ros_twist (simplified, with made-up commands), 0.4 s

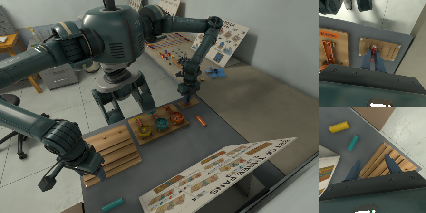R 426 -388 92, 0 0 -100, -83 -55 0, 67. L 354 184 18, 0 -1 -100, 29 96 -1, 12. Base. Camera 730 -356 592, -54 48 -69, 67 74 -2

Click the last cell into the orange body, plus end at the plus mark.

right_twist: {linear: {x: 0.000, y: 0.000, z: 0.000}, angular: {x: 0.00, y: 0.00, z: 0.00}}
right_gripper: {position: 0.067}
left_twist: {linear: {x: -0.019, y: -0.147, z: 0.050}, angular: {x: 0.01, y: 0.02, z: 0.05}}
left_gripper: {position: 0.000}
cmd_vel: {linear: {x: 0.000, y: 0.000}, angular: {z: 0.000}}
